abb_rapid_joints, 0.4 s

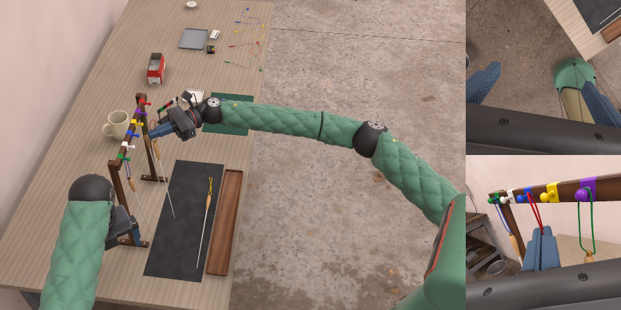R joints 81 11 -78 67 -20 37 -81, 931 283 367, -1 100 0, 100 1 0, 0. L joints 2 110 13 117 115 -93 30, 559 532 440, 0 0 -100, 0 -100 0, 110. Torso joints 714. Camera -73 574 1398, 58 -33 -74, -49 -87 0
T_ROB_R: MoveAbsJ [80.5,11.2,-77.6,67.0,-20.3,36.8,-81.1], vmax, fine, tool0;
T_ROB_R: g_MoveTo 0.2;
T_ROB_L: MoveAbsJ [2.3,110.5,12.7,117.4,114.7,-92.9,30.0], vmax, fine, tool0;
T_ROB_L: g_MoveTo 110.0;
Set_torso [713.5];

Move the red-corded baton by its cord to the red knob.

T_ROB_R: MoveAbsJ [81.4,9.7,-76.5,56.3,-18.6,45.8,-83.7], vmax, fine, tool0;
T_ROB_L: MoveAbsJ [2.4,110.4,12.6,117.5,114.7,-93.0,30.0], vmax, fine, tool0;
